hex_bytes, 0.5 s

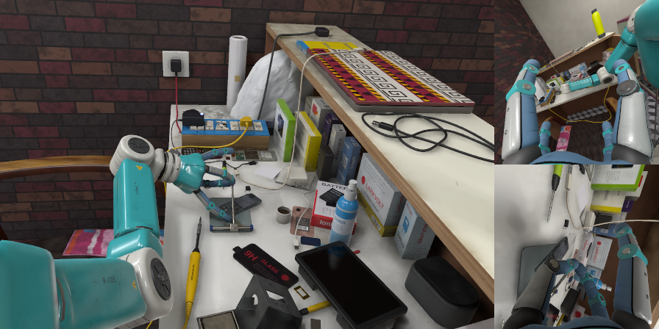R -8 468 715, 86 40 32, 51 -72 -48, 0, tips 0 -5 121, 75 0 122, 0 5 122, -81 0 119. L -567 201 391, 97 7 22, 23 -31 -92, 126, tips 0 73 123, 73 0 123, 0 -73 123, -73 0 123. Camera 528, 3 51 86, 100 -7 0

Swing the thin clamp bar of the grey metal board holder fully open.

8328677C97E78628ADFFF8008008008008008008008008008008008008007FB801800800800000800800800800800800800800800800800800
